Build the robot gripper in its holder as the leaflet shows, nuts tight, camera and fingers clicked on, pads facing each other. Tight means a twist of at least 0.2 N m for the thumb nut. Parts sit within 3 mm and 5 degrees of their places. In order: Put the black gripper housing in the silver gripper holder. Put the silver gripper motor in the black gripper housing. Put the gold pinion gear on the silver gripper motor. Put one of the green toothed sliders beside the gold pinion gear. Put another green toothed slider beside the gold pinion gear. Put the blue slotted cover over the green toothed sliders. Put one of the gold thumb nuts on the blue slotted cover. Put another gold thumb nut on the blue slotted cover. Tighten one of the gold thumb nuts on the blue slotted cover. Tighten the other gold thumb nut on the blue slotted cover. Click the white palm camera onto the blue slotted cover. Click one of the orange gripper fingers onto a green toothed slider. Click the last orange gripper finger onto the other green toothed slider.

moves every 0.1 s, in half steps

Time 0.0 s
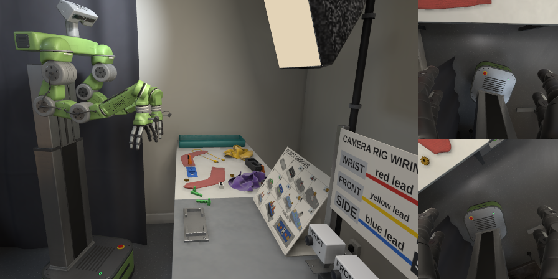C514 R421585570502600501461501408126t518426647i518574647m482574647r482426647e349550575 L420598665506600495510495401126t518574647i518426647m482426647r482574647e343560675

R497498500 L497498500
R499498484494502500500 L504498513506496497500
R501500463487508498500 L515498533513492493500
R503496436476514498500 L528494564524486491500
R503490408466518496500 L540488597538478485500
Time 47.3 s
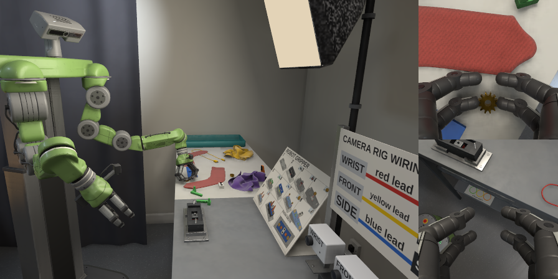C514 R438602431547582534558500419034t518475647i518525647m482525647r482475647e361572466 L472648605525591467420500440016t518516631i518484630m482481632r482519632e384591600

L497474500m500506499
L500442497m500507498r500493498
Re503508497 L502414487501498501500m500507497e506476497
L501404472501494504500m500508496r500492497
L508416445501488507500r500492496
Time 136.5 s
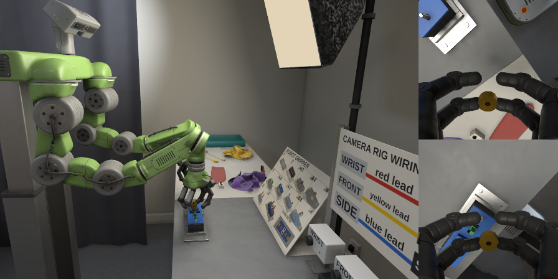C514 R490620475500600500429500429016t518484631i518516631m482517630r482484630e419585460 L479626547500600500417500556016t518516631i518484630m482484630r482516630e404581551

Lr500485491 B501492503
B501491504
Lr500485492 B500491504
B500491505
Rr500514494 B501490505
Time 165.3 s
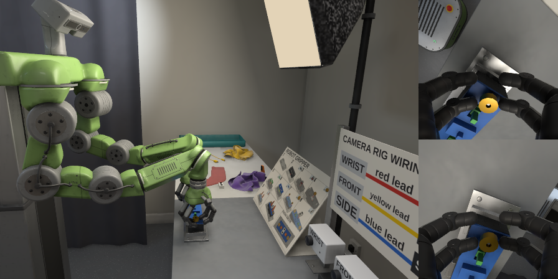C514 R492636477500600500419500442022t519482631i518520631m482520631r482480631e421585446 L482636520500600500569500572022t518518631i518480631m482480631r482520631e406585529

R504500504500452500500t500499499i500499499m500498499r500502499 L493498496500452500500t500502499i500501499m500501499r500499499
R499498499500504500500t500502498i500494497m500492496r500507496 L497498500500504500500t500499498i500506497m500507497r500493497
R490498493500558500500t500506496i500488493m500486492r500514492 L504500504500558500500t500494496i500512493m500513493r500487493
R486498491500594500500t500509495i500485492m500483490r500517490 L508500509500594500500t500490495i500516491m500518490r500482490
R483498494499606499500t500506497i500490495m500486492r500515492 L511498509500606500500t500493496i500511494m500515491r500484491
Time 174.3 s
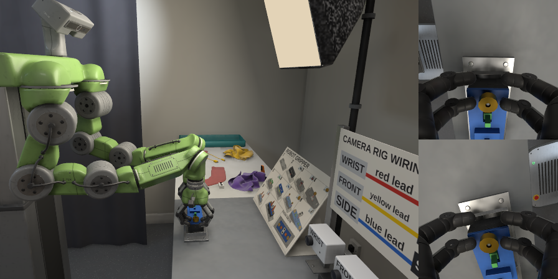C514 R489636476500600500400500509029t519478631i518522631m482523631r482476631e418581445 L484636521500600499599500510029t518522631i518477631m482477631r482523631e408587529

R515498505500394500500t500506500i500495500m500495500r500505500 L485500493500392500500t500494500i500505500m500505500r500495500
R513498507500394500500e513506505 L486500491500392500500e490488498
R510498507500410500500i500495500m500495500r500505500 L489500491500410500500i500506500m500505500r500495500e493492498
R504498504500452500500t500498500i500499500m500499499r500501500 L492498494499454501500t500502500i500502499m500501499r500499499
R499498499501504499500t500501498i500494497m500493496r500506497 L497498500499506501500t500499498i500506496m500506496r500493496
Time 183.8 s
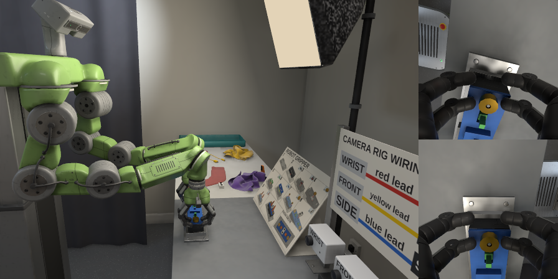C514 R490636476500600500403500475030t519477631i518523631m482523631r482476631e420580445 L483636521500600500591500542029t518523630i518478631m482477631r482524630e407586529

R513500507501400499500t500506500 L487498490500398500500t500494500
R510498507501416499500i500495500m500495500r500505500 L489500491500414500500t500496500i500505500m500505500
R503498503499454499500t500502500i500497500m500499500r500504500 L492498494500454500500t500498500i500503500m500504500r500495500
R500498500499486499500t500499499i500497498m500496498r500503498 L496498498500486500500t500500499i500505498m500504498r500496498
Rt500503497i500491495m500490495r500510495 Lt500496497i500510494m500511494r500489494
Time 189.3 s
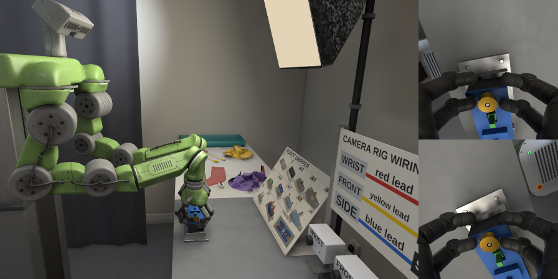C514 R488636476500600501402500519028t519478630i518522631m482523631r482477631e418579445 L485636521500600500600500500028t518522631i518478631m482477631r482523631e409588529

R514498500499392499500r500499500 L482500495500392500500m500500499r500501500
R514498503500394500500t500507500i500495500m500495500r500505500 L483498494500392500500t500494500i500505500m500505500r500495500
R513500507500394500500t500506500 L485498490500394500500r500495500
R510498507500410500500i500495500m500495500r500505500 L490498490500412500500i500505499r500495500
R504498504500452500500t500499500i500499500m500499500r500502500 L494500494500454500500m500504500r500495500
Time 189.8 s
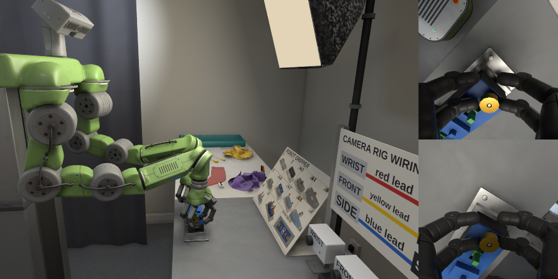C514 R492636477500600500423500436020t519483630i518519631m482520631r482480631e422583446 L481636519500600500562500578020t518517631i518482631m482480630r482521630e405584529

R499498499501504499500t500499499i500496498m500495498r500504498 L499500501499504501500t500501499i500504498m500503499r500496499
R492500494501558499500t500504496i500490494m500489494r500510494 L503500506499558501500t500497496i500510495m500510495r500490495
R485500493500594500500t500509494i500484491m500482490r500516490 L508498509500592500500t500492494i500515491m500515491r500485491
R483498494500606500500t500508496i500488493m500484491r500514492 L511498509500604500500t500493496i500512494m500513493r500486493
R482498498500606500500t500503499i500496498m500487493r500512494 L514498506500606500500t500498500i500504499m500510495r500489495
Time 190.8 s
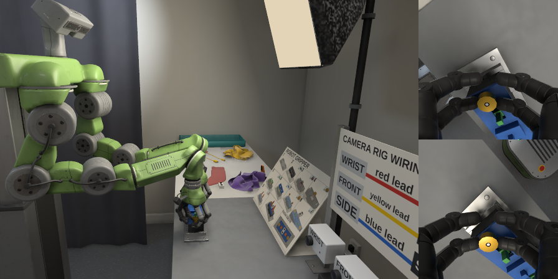C514 R486636477500600500420500560015t519484630i518515631m482518631r482482631e416578445 L487636520499600500591501457015t518515631i518485630m482481632r482517631e412589528

R509502495500432500500i500507500r500494499 L490502504500444500500t500507500i500493500m500495499r500507499
R511500495500410500500m500505500r500495500e510508502 L484500504500422500500t500504500m500495500r500507500e486498503
R511500495500406500500m500504500r500497500 L484500501501418499500m500496500r500505500
R511500497500404500500m500502500r500501500 L486500500501418499500
R513498502500404500500t500506500i500495500m500496500r500505500 L486500497500418500500t500493500i500505500m500504500r500496500
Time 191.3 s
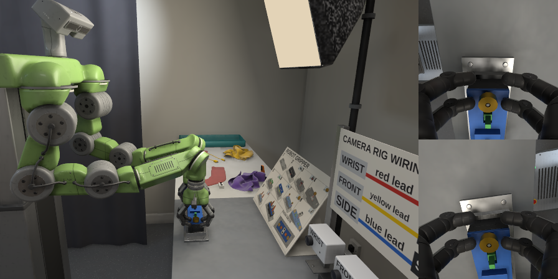C514 R489636476500600500400500500029t519478631i518522631m482524631r482476631e419581445 L485636521500600500600500510030t518523631i518477631m482476631r482525631e409588529

R513498505500406500500 L487500495500420500500
R510500504499420499500i500495500m500495500r500505500 L490500496500432500500i500505500m500505500r500495500
R504498502499456499500i500497500m500495500r500505500 L492500497499464501500i500504500m500505500r500495500
Rt500499498i500497498m500496498r500504498 L496498498500490500500t500502500i500501500m500502500r500498500
Rt500503496i500490495m500490495r500510495 Lt500501498i500505498m500504498r500496498
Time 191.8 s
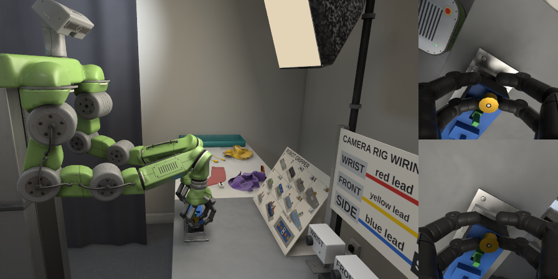C514 R492636477500600500420500439017t519484631i518517630m482519631r482482631e422583446 L482636520500600499580500560017t518516631i518483631m482481631r482520631e406585529

Rt500508494i500485491m500484490r500516490 Lt500496497i500510495m500510495r500490495
R497498500501508499500t500506496i500489494m500486492r500514492 L499500501500508500500t500492495i500514492m500514492r500486492
R496498498501524499500t500502499i500496498m500488494r500512494 L503498503500530500500t500494497i500509495m500512494r500487494
R493496498500536500500t500495505i500511507m500498501r500501501 L504496504500548500500t500499499i500502499m500509495r500490495
R492496497500542500500m500498502r500501502e499504499 L506496503500554500500t500505504i500489506m500501501r500498501e506502500
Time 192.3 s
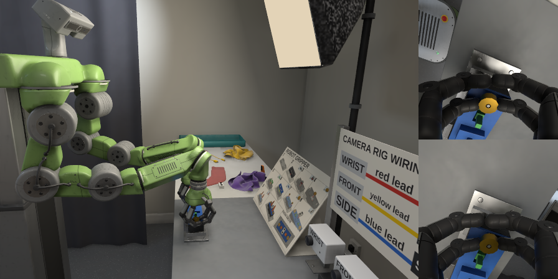C514 R491637476500600500412500453002t519488627i518506625m482518630r482483630e421582446 L483637521500600500590500543000t518511626i518495624m482483629r482517629e407586529

R492498497500542500500e497506497 L506498503500554500500m500501502r500498502
R492500497500542500500e497502497 L507498502500554500500i500491505e508502500
R492500500500542500500m500496500r500503500 L507500499500554500500m500503501r500497501
R492502500500542500500m500496499r500503499 L506500500500554500500m500503500
R494502500501528501500t500496500i500504501m500500499r500500499 L503502500500536500500t500504500i500495500m500499499r500501499
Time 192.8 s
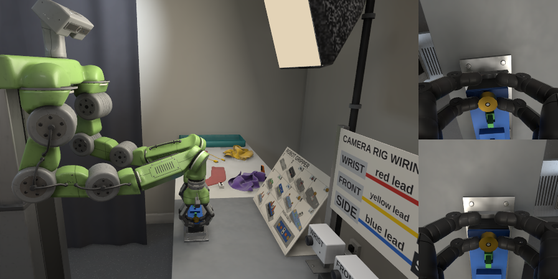C514 R490636476501600500400501491015t519484631i518515630m482518632r482482632e419582445 L485636521500600500600500493015t518516630i518484630m482482632r482518632e410587529

R500502500500496500500t500493500i500507500m500504498r500496498 L497502500500494500500t500507500i500493500m500495499r500504499
R503500500500470500500m500505498r500495498 L492502500500460500500m500495499r500505499
R504500502500460500500m500505499r500495499 L490500501500448500500m500495499r500505499
R504498502500458500500i500502500m500503500r500497500 L490498498500446500500m500496500r500504500
R504498502500456500500m500501501r500499501 L489500497500446500500m500499500r500502500
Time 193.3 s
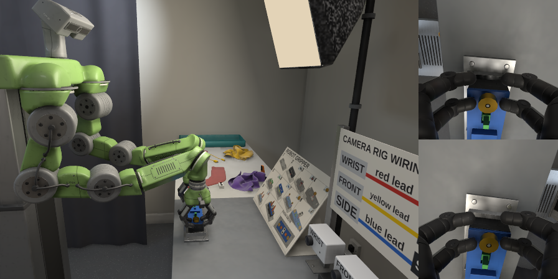C514 R490637476500600501404500473028t519478631i518522630m482522630r482477630e420583445 L484637521500600499599500517029t518523630i518478631m482477630r482523630e408586529

R504498502500456500500t500507500i500496500m500496501r500504501 L490500498500446500500t500493500i500505500m500504500r500496500
R504498502500458500500t500506500i500495500 L492498497500446500500t500494500
R503500503500466500500m500495500r500505500 L493498496500454500500i500505500m500505500r500495500
Rt500498500i500499500m500499500r500501500 Lt500498500i500503500m500505500r500495500
R497500500499504499500t500502498i500494497m500493497r500507497 L499500499500504500500t500501499i500504498m500503498r500496498
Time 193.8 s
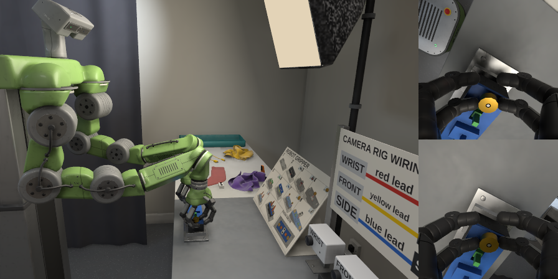C514 R492636477500600500420500440019t519483631i518518630m482520631r482481631e422585446 L482636520500600499580500559018t518517630i518483631m482481630r482519631e406584529

R494500497499524499500t500507495i500487493m500486492r500513492 L501500501500530500500t500496497i500510495m500509495r500490495
R493498496500538500500t500511493i500483490m500481489r500518489 L504498504500548500500t500492495i500515491m500515491r500484491
R493498496500542500500t500507496i500489494m500484491r500515491 L506498503500554500500t500493496i500512493m500514492r500485492
R494496497501542499500t500501500i500498500m500487494r500513494 L507498502501556499500t500498499i500504498m500511494r500488494
R492496497501542499500t500493506i500512508m500499502r500501502 L507498502501556499500t500506505i500488508m500501502r500499502
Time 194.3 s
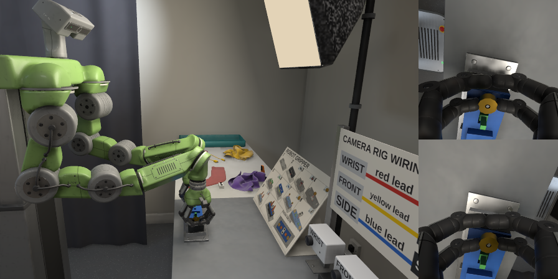C514 R491637476500600500405500468000t519491625i518505623m482517629r482483629e420584445 L484637521500600500597500523000t518510626i518496623m482483629r482517629e408586529

R492496497500544500500 L506496500500554500500i500488508
R492498500500544500500m500498501 L506498500500554500500m500502502
R494500500500528500500t500494501i500508502m500501500r500499500 L504500502500536500500t500505501i500492501m500499500r500501500
R499500499500494500500t500493501i500508501m500505500r500495500 L497500500500494500500t500507500i500492500m500495500r500505500
R501500499500468500500t500494500m500506499r500495499 L491502503500460500500m500495499r500505499
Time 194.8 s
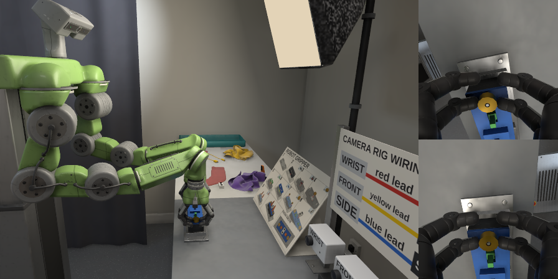C514 R489636476501600500400501495020t519482631i518518631m482519631r482481632e419582445 L486636521500600500599500488019t518518631i518483631m482480632r482519632e410587529

R504500502500458500500r500495499 L490502501500446500500m500496499r500505499
R506500503500456500500m500504500 L490500498500444500500m500497500r500504500
R504500502500456500500m500501500r500499500 L489500497500444500500r500503500
R504498502500458500500t500499500i500501499m500501500 L489500497500444500500t500501500i500498500m500498500r500503500
R504498502500458500500 L490500496500446500500
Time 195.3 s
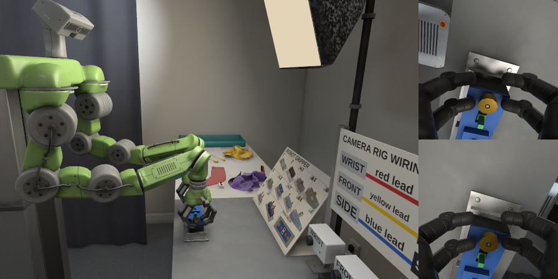C514 R491636476500600500411500454030t519477631i518523631m482524630r482476631e421584446 L483637521500600499591500542030t518523631i518477631m482476630r482525630e407584529

R503500503500464500500i500501500 L493498496500454500500
R501500501500480500500 L494500497500476500500r500499500
L497500500500494500500m500501500
hold
Lr500498501
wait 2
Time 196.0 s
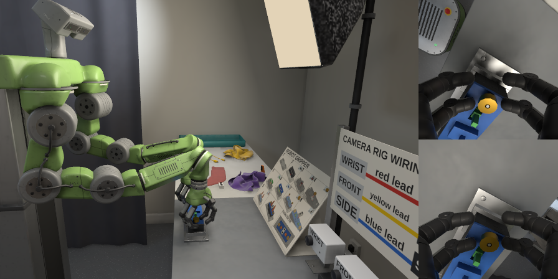C514 R492636477500600500420500440031t519477631i518524631m482524630r482476631e422585446 L482636520500600499580500560032t518524631i518476631m482476630r482524631e406583529

hold
hold
R497500497499508499500 L499498499500508500500
R496500496499514499500t500503500i500497500m500497500r500503500 L500498500501514501500t500498500i500503500m500502500r500497500
R496500496500510500500t500508500i500491500m500492500r500508500 L499498501503510500500t500492500i500508500m500508500r500492500
Rt500511500i500489500m500488500r500511500 L497500500501504499500t500491500i500509500m500509500r500492500
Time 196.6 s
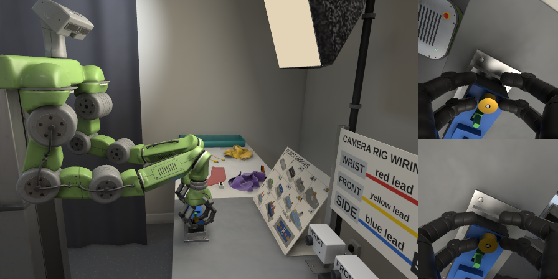C514 R491637476500600500416500445025t519480631i518521631m482522630r482479630e421584446 L482636520500600500584500554027t518521631i518478631m482478630r482521631e407584529

Rt500501499i500497498m500497499r500503499 Lt500497499i500506498m500506498r500494498
Rt500502497i500493495m500493496r500508496 Lt500496496i500510494m500511494r500488493
Rt500505495i500488491m500486491r500515491e504516502 Lt500492493i500515489m500518488r500481488e507514499
Rt500510493i500483489m500482488r500519487 Lt500491494i500515490m500519488r500480487e508514500
Rt500508496i500488493r500519489 L500496500i500509495m500518489r500481489
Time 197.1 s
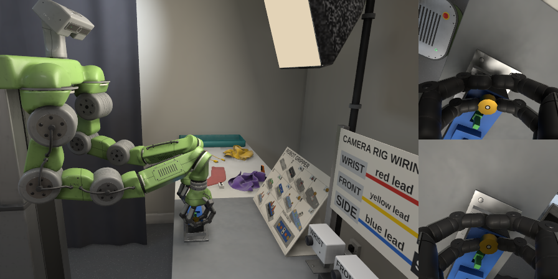C514 R492637476500600500416500445000t519489626i518505623m482517629r482483629e421586446 L482637520500600500584500554000t518510625i518496622m482482629r482517629e406585529

Rt500504499i500495499m500483490 Lt500499500i500502500
Rt499499502i500502503m500488494r500513494 Lt500502502i500497503m500513493r500487493
Rt499495502i500507504m500494497r500507497 Lt500506503i500492505m500507497r500493497
Rt500491503i500512505m500500501r500501500 Lt500509504i500487506m500501500r500499500
Rt500494502i500509504m500498499r500502499 Lt500504501i500495502m500507496r500493496
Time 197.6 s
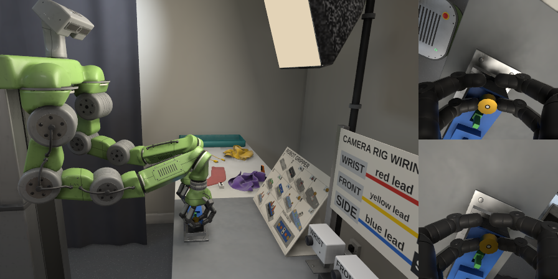C514 R492637476500600500416500445011t518484628i518512627m482518629r482483630e421586446 L483637520500600500584500554013t518516628i518487627m482481630r482518630e406585529

Rt500501499i500498499m500491495r500510495 Lt500495497i500507496m500515492r500485491
R497498500500504500500t500509495i500487492m500483490r500517490 L499498499500504500500t500490495i500514492m500519489r500481488
R496498498500526500500t500510495i500486491m500482489r500519489 L501498501500524500500t500493496i500511493
R492498497500548500500t500506497i500491495r500518489 L504498502500546500500t500497499i500505498r500482490
R489496497500558500500t500502500i500497499r500517490 L507496502499558499500t500500501i500500501m500515492r500484492
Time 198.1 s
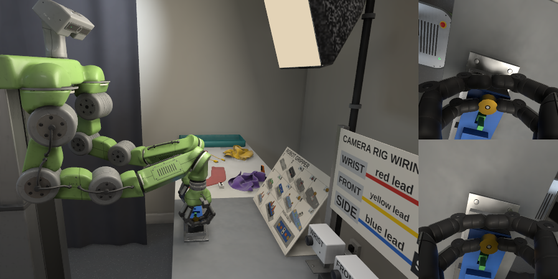C514 R491637476500600500406500467000t518491625i518504623m482517628r482484629e421586446 L484637521500600500594500533000t518509625i518496623m482483629r482516629e407586529

R489496497501560499500t500499502i500501502m500488494r500512494 L507496502499562499500t500504502i500495503m500509495r500490495
R489498497501560499500t500495503i500507504m500493497r500506497 L506498500500560500500t500508504i500490505m500503499r500496499
R489498500500560500500t500491504i500512506m500500501r500499500e496496498 L507496499500560500500i500490505r500497499e508502500
R489496500500560500500t500493502i500510504m500498499r500501499 L507498499500560500500t500499500i500500499m500511495r500489495
R490498501500556500500t500499500i500502500m500494497r500505497 L507498499500556500500t500494497i500507495m500514492r500486491
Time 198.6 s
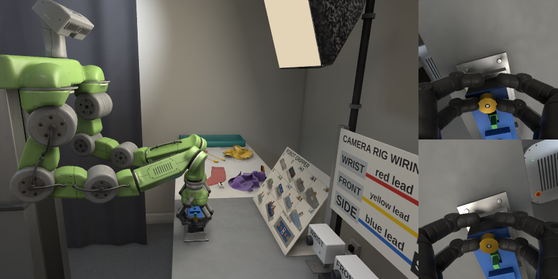C514 R488636475501600500401501517014t518483629i518513628m482519630r482482629e418584445 L486636521500600500598500482013t518516628i518487627m482482629r482517629e410587529

R493500501500536500500t500499500i500502500m500496498r500503498 L501498499500534500500t500498499i500504498m500509495r500491495
Rt500495501i500507501m500502500r500497500 L499498499500512500500t500507502i500491503m500500499r500501499
Rt500491503i500511503m500506501r500493502e507506502 Lt500513505i500483507m500493502r500508502e501512499
Rt500493502i500510503m500506501r500493502 Li500484506m500492502r500508502
Rm500505501 Lt500506502i500490503m500492502r500508502
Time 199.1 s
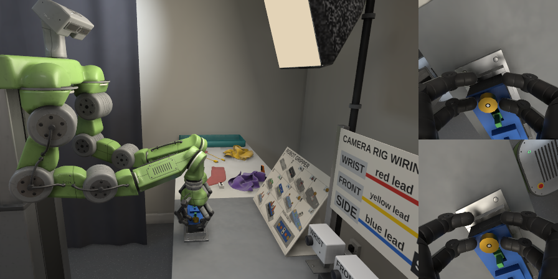C514 R488637476501600500405501532032t518476631i518523630m482524630r482477630e417584445 L486636521500600500594500467030t518524631i518477631m482477630r482523631e411589529

Lm500496500r500503500
Ri500501500 Lm500499500
hold
hold
Rr500498500
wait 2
R503500500500466500500t500501500i500499500m500499501r500501501 L494498500500466500500t500499500i500501500m500502500r500499500
R508500500500434500500 L489498500500434500500
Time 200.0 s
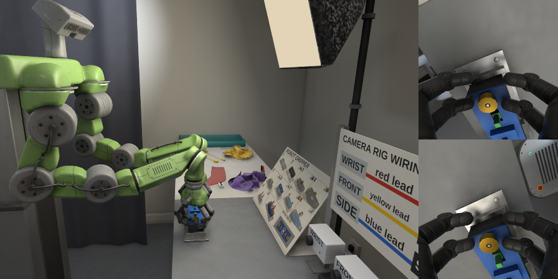C514 R488637476500600500403500523034t518475631i518525631m482525630r482474630e418584445 L486636521500600500597500477034t518525631i518475631m482475631r482525630e411589529

R510500502499422501500 L486500500501422499500m500501500
R510500502499420501500r500501500 L487500498501420499500
R510500502500420500500 L487498498500420500500
R508500500500426500500t500502500i500497500m500497500r500503500 L487498498500426500500t500498500i500503500m500503500r500497500
R503500500500452500500t500508500i500492500m500492500r500508500 L492498500500454500500t500492500i500509500m500508500r500492500
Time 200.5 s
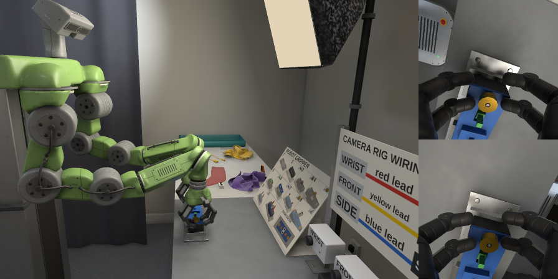C514 R491636476500600500409499458032t518476631i518524631m482523631r482476630e422587446 L483636520500600500591500542033t518524631i518476631m482476630r482524630e407586529

Rt500512500i500489500m500489500r500511500 L496500501500484500500t500489500i500512500m500512500r500488500
Rt500502498i500495498m500495498r500505498 Lt500500499i500502499m500502499r500498499
Rt500504496i500490494m500490494r500511494 L499498499500500500500t500498497i500507496m500507496r500493496
Rt500507493i500485489m500483488r500518488 Lt500494494i500512491m500515490r500486490
R500498500t500509494i500485490m500481488r500520488 Lt500488493i500518488m500521487r500480488
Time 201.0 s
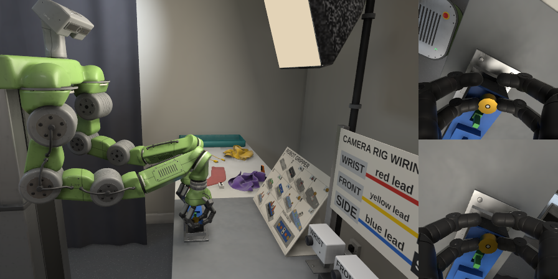C514 R491637476499600500416499445006t518487627i518509625m482517629r482482629e422587446 L483637520500600500584500554011t518515628i518488627m482483630r482517629e407585529

Rt500506497i500491495r500519489 Li500513492
Rt500502500i500497500 L497496500t500497499i500506498m500519489
Rt500498502i500502502m500487493r500513493 Lt500500501i500501501m500516491r500484491
Rt500494503i500507504m500493497r500507497 Lt500503502i500496503m500511495r500490495
Rt500491504i500513506m500499500r500501500 Lt500507503i500491505m500505498r500496499
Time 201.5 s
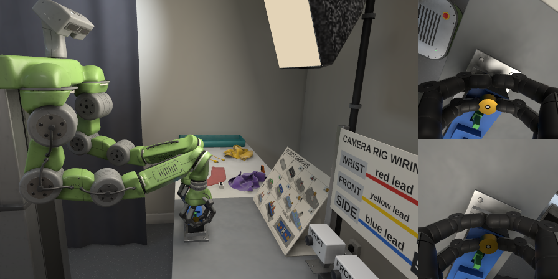C514 R491637476500600499416499445004t518487627i518507625m482517629r482483629e422587446 L483637520500600501584500554000t518511626i518495624m482483629r482517629e407585529

Rt500497502i500506503m500493497r500507497 Li500490505m500504499r500497499
Rt500505497i500494496m500485491r500515491 Lt500500499i500499500m500511494r500489495
R497498500501504499500t500510494i500487491m500481488r500519488 L500498500500504500500t500493496i500510494m500517490r500483490
R494498497501526499500i500489493 L501498501500526500500t500492495i500513491m500519488r500481488
R490498496500548500500t500503499i500495498r500518490 L506498503499548499500t500494497i500509494
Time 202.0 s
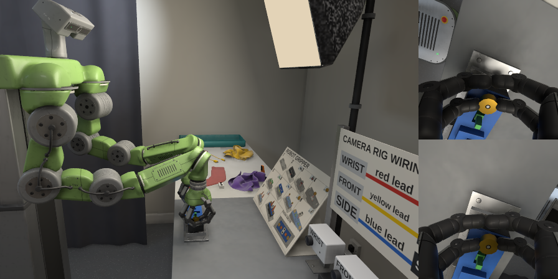C514 R491637476500600500412500452000t518491624i518504622m482517629r482483629e421587446 L483637521500600500588500547000t518510625i518496623m482483629r482517629e407586529

R489498497500558500500t500500501i500499501m500484492r500516492 L506498503499558499500t500498500i500503499m500518490r500482490
R489496497500560500500t500496502i500504503m500490495r500510495 L507496502500560500500t500502502i500498502m500513493r500488494
R489496497500562500500t500492504i500510505m500496499r500504499 L508496500500560500500t500506503i500493504m500507497r500494497
R489498500500562500500i500510505r500504499 L507498499500562500500t500509504i500487506m500501500r500500501
R489498500501560501500t501500500i500501500m500488494r500511494 L507498499500562500500t500504502i500494503m500507497r500494497
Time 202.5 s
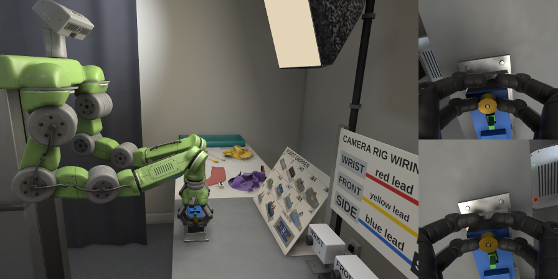C514 R489637476500600500400500506011t518484628i518511627m482518630r482482630e418584445 L485637521500600500600500494008t518515628i518491627m482482630r482518630e410588529

R490500498501556501500t500506497i500493496m500485492r500515492e496498498 L507498499501556499500t500498499i500501499m500511494r500490495e508502500
R493500498500536500500t500502498i500496497m500490494r500510494 L504500499499534499500t500499499i500501499m500507496r500493496
Rt500493502i500508503m500500499r500500499 L499498499499512499500t500505502i500493502m500499500r500501500
Rt500487504i500517506m500507501r500493501 Lt500510503i500486504m500493501r500507501
Ri500516506m500508502r500492502 Li500487503m500493501r500508501
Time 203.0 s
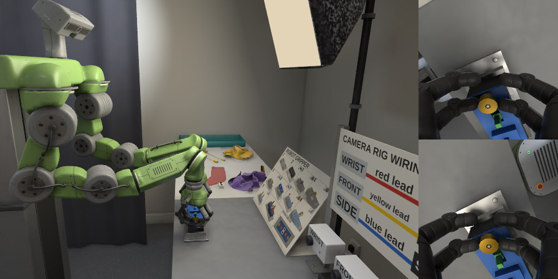C514 R487637475500600500405500533018t519481629i518515628m482519629r482481629e417584445 L487636521501600500594499467021t518520630i518483629m482480630r482520630e411588529

Rt500494502i500510503m500508502r500491502 Lt500505501m500493501r500507501
Rm500504501r500496501 Lm500497501r500503501
Lm500499500
hold
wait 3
R501500501500466500500t500501500i500499500m500499501r500502501
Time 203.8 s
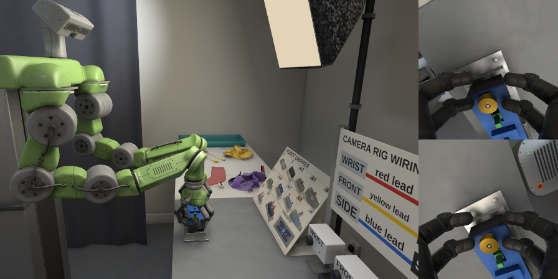C514 R488636475500600500405500533034t519475631i518525631m482525630r482475630e418584445 L486636521501600500594499467034t518525631i518475630m482475630r482526631e411588529

R507500502500432500500
R510500502500420500500t500501500
R510500502500420500500m500499500r500501500
R510500502500420500500
R508500500500426500500t500502500i500497500m500497500r500503500
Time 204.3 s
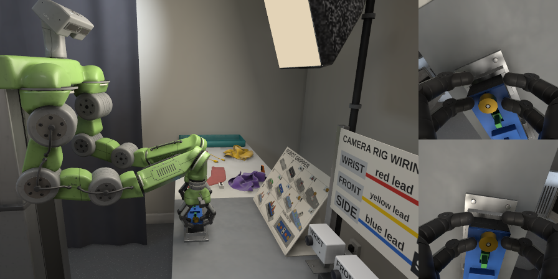C514 R490636476499600500407499464032t519476631i518524631m482523631r482477630e421587446 L486636521501600500594499467034t518525631i518475630m482475630r482525631e411588529

R504500499499454499500t500508500i500491500m500492500r500508500
R500500500501482499500t500512500i500489500m500489500r500511500
R499498501501498499500t500503498i500495498m500495498r500505498
R497500500t500503496i500491494m500490494r500511494
Rt500506494i500486489m500483488r500518488
